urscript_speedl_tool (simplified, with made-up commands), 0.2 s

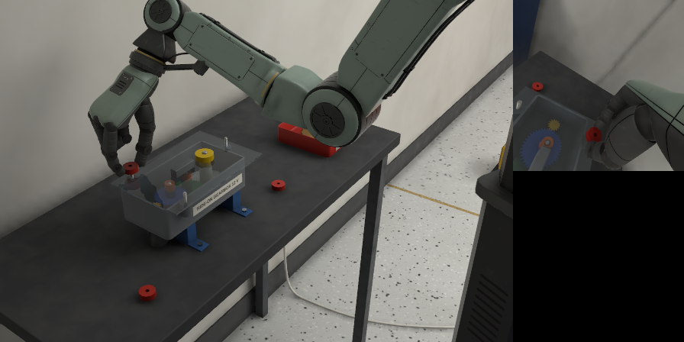R -226 587 972, 0 100 0, -72 0 -70, 11, tips 20 35 148, 20 78 150, 8 54 76, -13 52 67. Camera 1528, 0 53 85, 100 0 0

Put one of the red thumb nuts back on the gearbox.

speedl(in_tool([-0.001, 0.000, 0.020, 0.00, 0.00, 0.00]), a=5)
rq_move(255)
set_thumb([0.000, 0.000, 0.000])
set_index([0.000, 0.000, 0.000])
set_middle([0.000, 0.000, 0.000])
set_ring([0.000, 0.000, 0.000])
